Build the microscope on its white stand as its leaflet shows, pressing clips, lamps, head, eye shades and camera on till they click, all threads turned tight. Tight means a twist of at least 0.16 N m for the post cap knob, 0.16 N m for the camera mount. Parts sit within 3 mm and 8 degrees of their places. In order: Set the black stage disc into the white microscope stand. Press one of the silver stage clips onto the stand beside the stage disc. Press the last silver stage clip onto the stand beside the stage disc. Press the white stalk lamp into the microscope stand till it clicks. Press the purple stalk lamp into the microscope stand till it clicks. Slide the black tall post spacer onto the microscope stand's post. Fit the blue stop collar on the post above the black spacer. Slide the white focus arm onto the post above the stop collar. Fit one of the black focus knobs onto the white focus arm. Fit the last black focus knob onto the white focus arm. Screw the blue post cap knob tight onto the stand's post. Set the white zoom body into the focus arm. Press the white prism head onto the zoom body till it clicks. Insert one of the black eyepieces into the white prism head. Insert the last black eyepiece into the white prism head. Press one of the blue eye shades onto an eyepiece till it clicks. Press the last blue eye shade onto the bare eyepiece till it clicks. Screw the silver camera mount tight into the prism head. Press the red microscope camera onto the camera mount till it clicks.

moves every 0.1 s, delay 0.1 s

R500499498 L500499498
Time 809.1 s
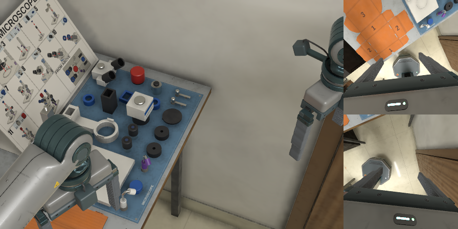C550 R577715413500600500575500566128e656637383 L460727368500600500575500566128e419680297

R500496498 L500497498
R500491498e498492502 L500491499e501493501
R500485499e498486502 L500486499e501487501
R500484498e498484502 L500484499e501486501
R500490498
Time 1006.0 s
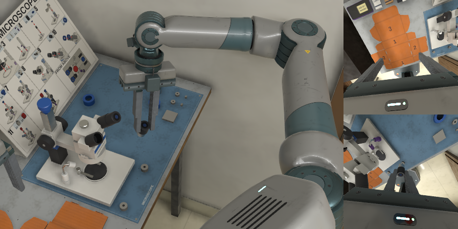C550 R484755449489595471590522537026e578697466 L416723373500600500554500584128e396676293

R497451453511487516500e511485498
R490450455511487515500e501485501
R480451456511488515500e485484502
R470454460511488515500e474485504
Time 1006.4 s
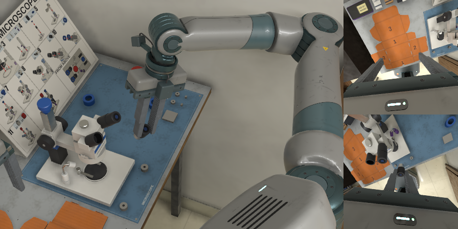C550 R483739435475595482579531553026e581691465 L416723373500600500554500584128e396676293

R462464468510489514500
R459476478508491512500
R465491489505494508500
R475500496
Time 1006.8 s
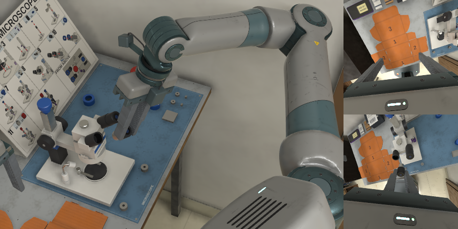C550 R472728425463592488567535565026e570689467 L415723373500600500554500584128e396676293

R487504500
R495502500
hold
hold
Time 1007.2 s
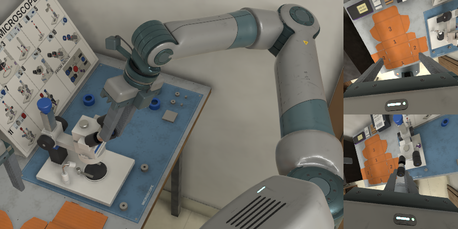C550 R467729425461591489565536566026e568689467 L416723373500600500554500584128e396676293

hold
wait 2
R499501500
R497504500
R495506501
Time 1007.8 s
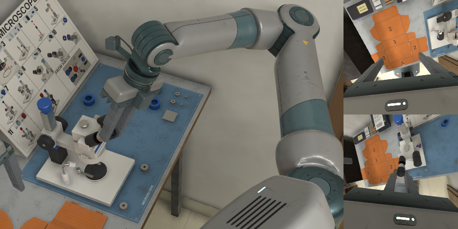C550 R467729425461591489565536566026e567690467 L416723373500600500554500584128e396676293

R494507501
R494506502
R495504501
R497502500500500501500
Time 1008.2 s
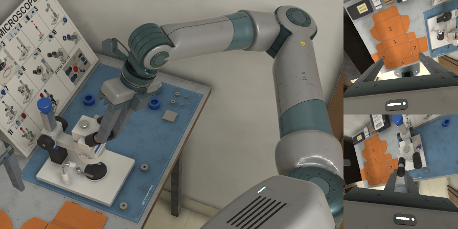C550 R464732426461591489565536566026e566691467 L416723373500600500554500584128e396676293

hold
hold
hold
R498501500
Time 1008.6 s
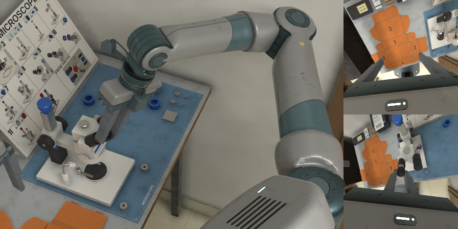C550 R464732426461591488565537566026e566691467 L416723373500600500554500584128e396676293

R495504501
R493506501
R493506501
R496504500
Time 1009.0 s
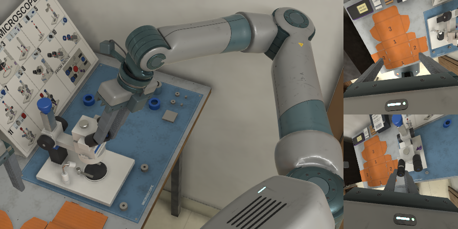C550 R462734427461591488565537566026e565692467 L416723373500600500554500584128e396676293

hold
R500500499
hold
hold
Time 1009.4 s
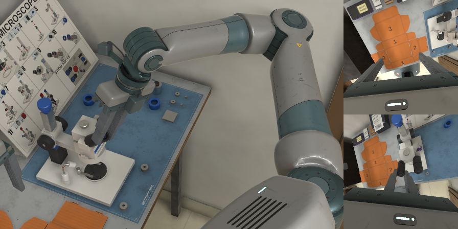C550 R462735427460591488565537566026e565692467 L416723373500600500554500584128e396676293

R499500499500500500512
hold
hold
hold
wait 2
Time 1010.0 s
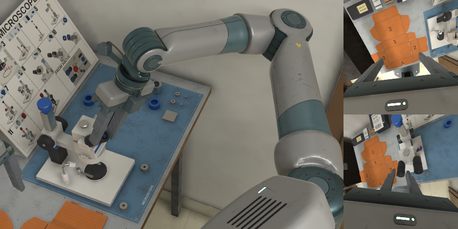C550 R461735427461591488565537566038e564692467 L415723373500600500554500584128e396676293

R503495498
R506489499
R510481502
R516472508
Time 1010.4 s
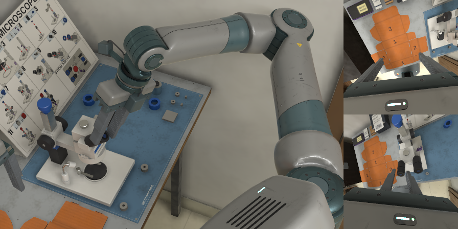C550 R463733428460591488565537566038e566691467 L416723373500600500554500584128e396676293

R524473520
R532483536
R536498549500500497512
R538512557499501492500
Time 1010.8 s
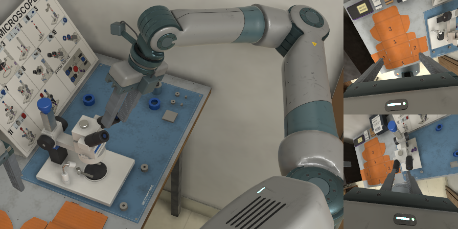C550 R471727438461591488565537566050e577690466 L416723373500600500554500584128e396676293

R536523559498501488500e520504496
R533530557498501486500e511504499
R530536556498501485500e503505500
R527540555498502485500e495507501
